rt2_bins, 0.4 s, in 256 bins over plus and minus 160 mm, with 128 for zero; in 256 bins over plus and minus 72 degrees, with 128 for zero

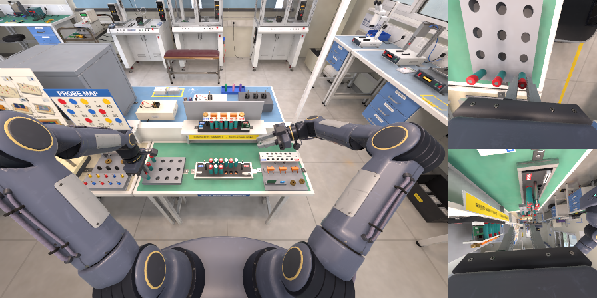R 535 -160 165, 0 91 -42, -100 0 0, 32. L 436 356 63, 0 0 -100, -100 0 0, 17. Base. Head 0 50. Camera 50 0 697, 64 0 -77, 0 -100 0

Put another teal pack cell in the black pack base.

0 128 128 128 128 128 128 181 128 126 159 120 128 128 255 128 128 128 128 128
